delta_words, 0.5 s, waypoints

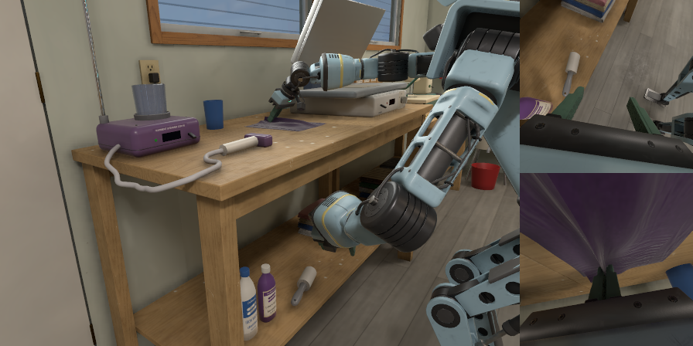R 38 186 1360, -49 78 39, -62 -1 -78, 3. L 216 533 959, 28 77 57, 89 1 -46, 78. Camera 1064, -1 28 96, 100 4 0

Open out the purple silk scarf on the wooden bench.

R right 16 up 61 near 14 tipaway 0 open 1 L right 0 tipaway 0
